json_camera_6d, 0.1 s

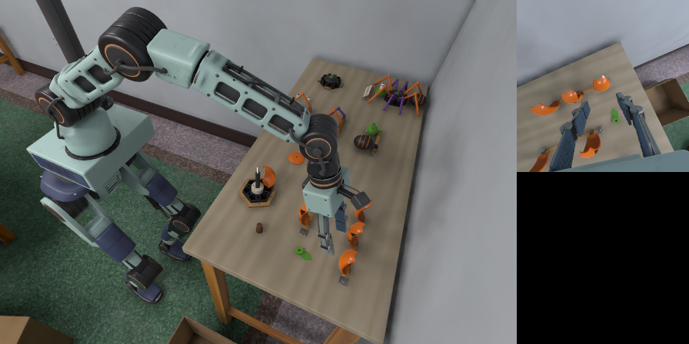R 180 150 707, 25 76 60, -55 62 -55, 62. Base. Camera 1569, 1 -65 -76
{"arm": {"position": [0.180, 0.150, 0.707], "rotation": [0.792, 0.194, -0.579, -0.555, 0.624, -0.550], "gripper": 0.062}, "base": [0.000, 0.000, 0.000]}

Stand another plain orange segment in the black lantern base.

{"arm": {"position": [0.192, 0.169, 0.701], "rotation": [0.850, 0.110, -0.515, -0.443, 0.677, -0.587], "gripper": 0.062}, "base": [0.000, 0.000, 0.000]}
